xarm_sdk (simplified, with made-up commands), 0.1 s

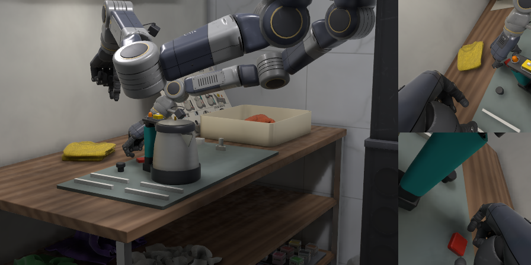R 685 -69 22, 16 -11 -98, 53 84 0, 28, tips 16 17 106, 16 77 107, 6 43 74, -10 40 66, -21 39 60. L 590 154 252, -1 0 -100, -84 54 1, 13, tips 15 -27 125, 15 -67 126, 6 -43 74, -10 -41 65, -22 -39 60. Base. Camera -445 1311 456, 54 -82 -20, -83 -55 -1
right.set_servo_cartesian([684.7, -68.8, 22.1, -179.8, 11.1, 147.7])
right.set_gripper_position(246)
right.move_thumb(15.9, 17.2, 106.5)
right.move_index(16.2, 76.6, 107.3)
right.move_middle(6.4, 43.5, 74.1)
right.move_ring(-9.8, 40.5, 66.1)
right.move_little(-21.5, 39.1, 59.8)
left.set_servo_cartesian([590.2, 153.7, 251.9, 179.5, 0.0, -122.6])
left.set_gripper_position(117)
left.move_thumb(14.9, -26.6, 124.8)
left.move_index(15.3, -66.9, 125.7)
left.move_middle(5.9, -42.9, 73.6)
left.move_ring(-9.9, -40.6, 65.4)
left.move_little(-21.6, -38.8, 59.8)
base.move(0.0, 0.0, 0.0)

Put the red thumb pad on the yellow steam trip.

right.set_servo_cartesian([685.5, -69.0, 15.9, -179.8, 11.1, 147.7])
right.set_gripper_position(226)
right.move_thumb(15.9, 19.7, 105.9)
right.move_index(16.2, 74.6, 106.8)
right.move_middle(6.4, 43.5, 74.2)
right.move_little(-21.3, 39.1, 59.9)
left.set_servo_cartesian([590.4, 153.5, 251.8, 179.5, 0.1, -122.6])
left.set_gripper_position(121)
left.move_thumb(15.5, -26.2, 124.1)
left.move_index(15.2, -66.6, 125.6)
left.move_middle(5.8, -43.1, 73.8)
left.move_ring(-9.9, -40.6, 65.3)
left.move_little(-21.4, -38.8, 59.8)
base.move(0.0, 0.1, 0.0)
